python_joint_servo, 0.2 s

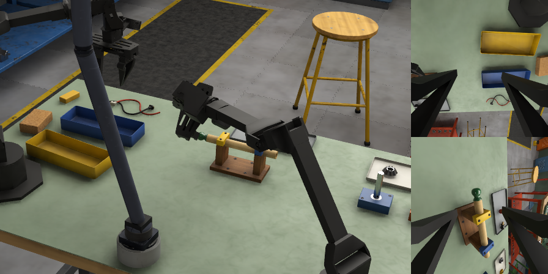R joints 69 40 54 -37 69 167, 379 50 145, 64 9 -76, 77 -1 64, 66. L joints 43 -11 94 0 96 42, 277 263 267, 1 -2 -100, 3 100 -2, 66. Camera -1017 -684 1049, 76 39 -51, 48 -88 4
right.servo_j([1.210, 0.693, 0.944, -0.651, 1.207, 2.906])
right.gripper.move(0.066)
left.servo_j([0.756, -0.200, 1.649, 0.009, 1.679, 0.730])
left.gripper.move(0.066)

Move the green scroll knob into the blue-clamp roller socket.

right.servo_j([1.210, 0.709, 0.939, -0.667, 1.199, 2.911])
right.gripper.move(0.053)
